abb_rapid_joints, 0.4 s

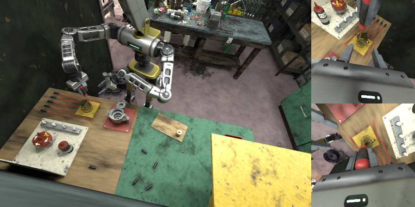R joints 101 26 -95 76 -80 92 -39, 521 -124 238, 0 0 -100, 100 -2 0, 29. L joints 64 26 -71 120 -141 66 42, 443 -60 217, 53 -58 -61, -74 -67 0, 56. Torso joints 476. Base. Camera 835 490 996, -52 -19 -83, -47 88 9
T_ROB_R: MoveAbsJ [101.4,25.7,-95.4,76.4,-80.1,91.9,-38.7], vmax, fine, tool0;
T_ROB_R: g_MoveTo 29.2;
T_ROB_L: MoveAbsJ [64.2,26.5,-70.9,120.3,-140.6,66.3,41.8], vmax, fine, tool0;
T_ROB_L: g_MoveTo 55.5;
Set_torso [476.3];
Set_base [0.0,0.0,0.0];

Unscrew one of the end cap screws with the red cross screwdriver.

T_ROB_R: MoveAbsJ [99.6,26.1,-93.0,76.3,-81.9,93.1,-90.2], vmax, fine, tool0;
T_ROB_R: g_MoveTo 19.2;
T_ROB_L: MoveAbsJ [64.1,26.5,-71.0,120.2,-140.7,66.2,41.8], vmax, fine, tool0;
